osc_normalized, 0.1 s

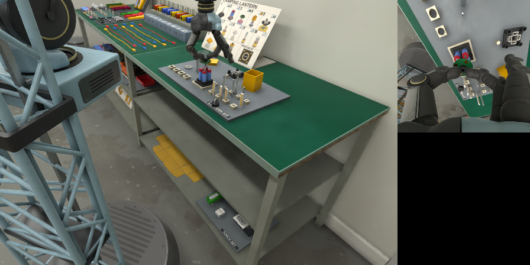R 600 -206 928, 1 -3 -100, 54 -84 4, 9, tips 0 -19 158, 30 98 176, 0 14 160, -30 98 176. Camera -335 -523 1288, 75 27 -60, 36 -93 2

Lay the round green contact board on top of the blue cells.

[0.000, 0.000, 0.000, 0.000, 0.000, 0.000, 1.00, 0.000, 0.000, 0.000, 0.000, 0.000, 0.000, 0.000, 0.000, 0.000, 0.000, 0.000, 0.000]
